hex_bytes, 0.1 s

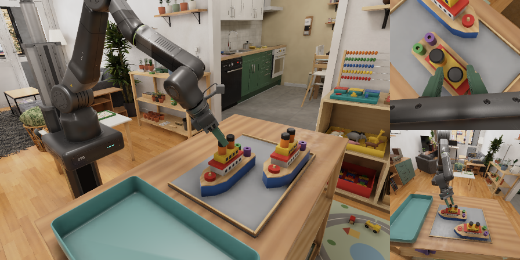R 71 320 639, 54 84 7, 13 0 -99, 39. Base. Camera 1271, -2 41 91, 100 6 0

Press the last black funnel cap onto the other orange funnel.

810803731800800800A42800800800
